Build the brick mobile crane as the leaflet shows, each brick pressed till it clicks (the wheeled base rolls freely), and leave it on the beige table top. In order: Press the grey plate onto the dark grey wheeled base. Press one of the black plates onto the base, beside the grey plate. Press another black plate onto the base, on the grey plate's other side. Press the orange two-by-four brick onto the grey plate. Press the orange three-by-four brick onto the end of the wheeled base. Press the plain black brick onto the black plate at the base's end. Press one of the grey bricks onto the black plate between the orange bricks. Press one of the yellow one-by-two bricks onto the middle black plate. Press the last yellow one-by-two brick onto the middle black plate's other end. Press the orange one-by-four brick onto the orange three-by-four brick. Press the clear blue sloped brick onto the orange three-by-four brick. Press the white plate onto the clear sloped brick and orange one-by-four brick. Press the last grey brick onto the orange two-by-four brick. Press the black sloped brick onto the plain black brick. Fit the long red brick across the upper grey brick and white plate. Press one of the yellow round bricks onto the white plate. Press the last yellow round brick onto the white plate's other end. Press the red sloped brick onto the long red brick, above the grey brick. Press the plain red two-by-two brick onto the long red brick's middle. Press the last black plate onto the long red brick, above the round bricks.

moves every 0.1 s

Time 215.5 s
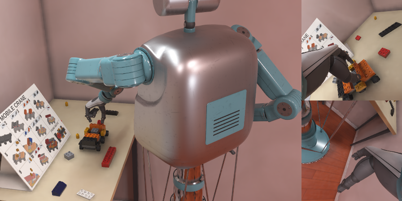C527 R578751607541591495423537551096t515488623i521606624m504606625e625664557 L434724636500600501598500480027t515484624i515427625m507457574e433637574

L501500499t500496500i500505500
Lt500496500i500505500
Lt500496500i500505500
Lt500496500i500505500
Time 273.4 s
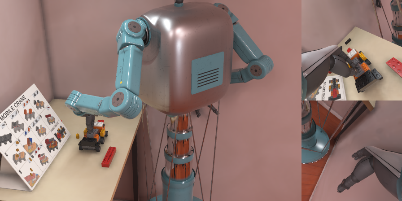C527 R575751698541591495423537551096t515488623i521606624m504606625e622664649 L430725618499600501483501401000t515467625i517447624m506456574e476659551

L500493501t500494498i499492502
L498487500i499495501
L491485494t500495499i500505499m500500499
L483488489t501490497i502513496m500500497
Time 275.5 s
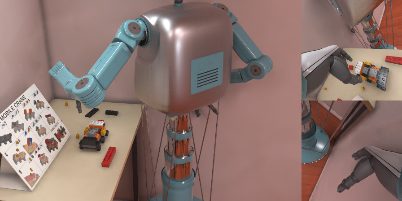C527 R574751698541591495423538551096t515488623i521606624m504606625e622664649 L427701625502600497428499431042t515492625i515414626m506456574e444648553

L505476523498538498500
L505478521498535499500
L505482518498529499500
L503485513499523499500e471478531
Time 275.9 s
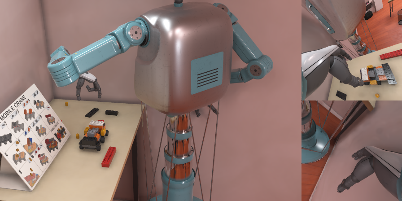C527 R574751698541591495423538551096t515488623i521606624m504606625e622664649 L429691635501600492402499479053t515500625i515407625m506456574e420634568

L502488510499518499500e487505524
L503489510499517499500
L503489512499518500500
L503486515499523500500
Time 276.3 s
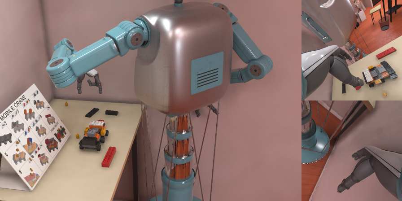C527 R574751698541591495423537551096t515488623i521606624m504606625e622664649 L430686639499600491400500505053t515500625i515407625m506456574e415639578

L504483518499528501500
L505481520498531501500e489509549
L506482520498530501500e482484545
L505482519498529501500e481471542
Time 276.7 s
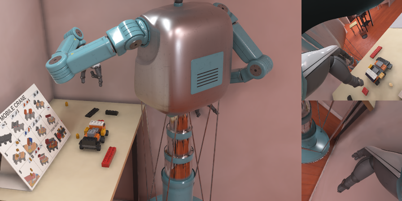C527 R574751698541591495423538551096t515488623i521606624m504606625e622663649 L431679647494599490411499546053t515500625i515407625m506456574e410643596

L506484519499529501500e484466543
L509486522499532502500e488464548
L511488525499535502500e494466553
L512491526499538502500e500467554
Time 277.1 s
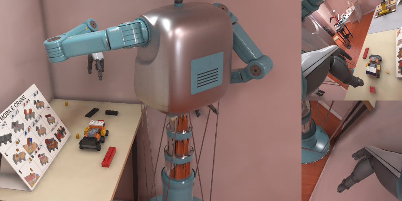C527 R574751698541591495423538551096t515488623i521606624m504606625e622664649 L435673657487599492443499582053t515500625i515407625m506456574e404629616

L513495526500540503500e506469554
L515498527500540503500e512473554
L517500529500540503500e517472553
L517500530501541503500e520466548
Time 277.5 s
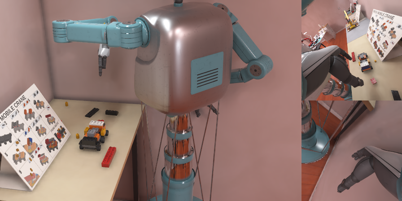C527 R574751698541591495423538551096t515488623i521606624m504606625e622664649 L440673669481598502498498600053t515500625i515407625m506456574e408617638

L516500530501541503500e525461545
L516500530501541503500e530457542
L516501529501541503500e534456536
L514506526501541503500e533464529
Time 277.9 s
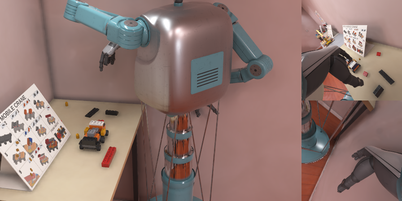C527 R574751698541591495423538551096t515488623i521606624m504606625e622663649 L446673682481597514555499584053t515500625i515407625m506456574e419600656

L511516522500540503500e523485521
L507535516501537502500e514510517
Re500500499 L503552509502534501500e504530512
L501561503502532500500e500538508
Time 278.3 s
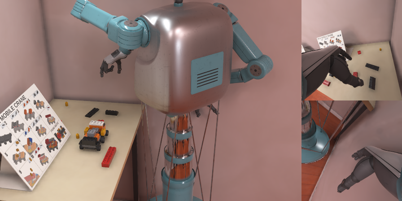C527 R574751698541591495423538551096t515488623i521606624m504606625e622664648 L449689688488596524589501545053t515500625i515407625m506456574e426602665

L500564500502531499500e493549499
L500565499503530499500e494553495
L499566499503528500500e493554490
L498563499503528500500e492552483
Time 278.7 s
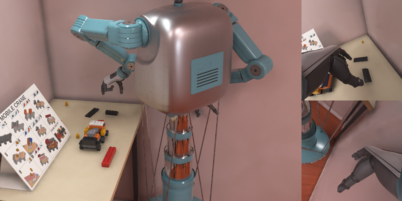C527 R574751698541591495423537551096t515488623i521606624m504606625e622664648 L449716689499596529600500503053t515500625i515407625m506456574e424622664

L498558498502525500500e490549477
L498546498502520500500e493538479
L499532498502513500500e497524487
L499516499501507500500
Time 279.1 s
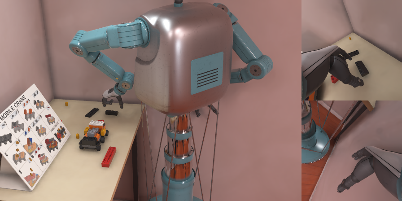C527 R574751698541591495423537551096t515488623i521606624m504606625e622664648 L449733688506595530597501477053t515500625i515407625m506456574e422637657

hold
hold
hold
hold
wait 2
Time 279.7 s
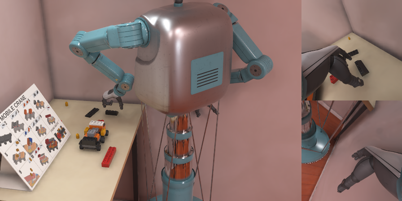C527 R574751698541591495423538551096t515488623i521606624m504606625e622664648 L449733689507595530597501476053t515500625i515407625m506456574e422638656

L497506508501499499500
L495513515e502509497
L495518517e502515493
L496518513e504516495
